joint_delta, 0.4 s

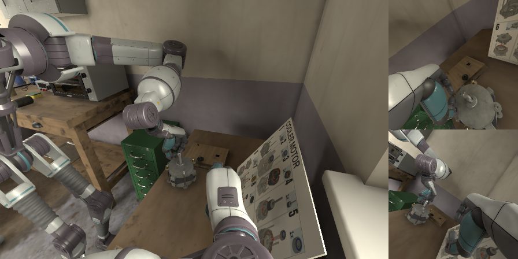R joints 77 30 -42 72 119 -80 -76, 771 -64 170, -9 56 -82, -14 81 57, 19, tips 24 31 133, 25 86 135, 8 54 93. L joints 107 40 -106 125 59 -110 159, 560 166 77, 1 -2 -100, -31 -95 1, 0, tips 23 -44 133, 27 -71 136, 9 -54 92. Torso joints 458. Base. Camera 811 -359 535, -27 82 -51, 96 28 -4

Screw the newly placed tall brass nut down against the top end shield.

R499500500498501499498500t500499500i500500500m500501500 L512478488471560490569501t501497499i501505498m500500498 B500500500
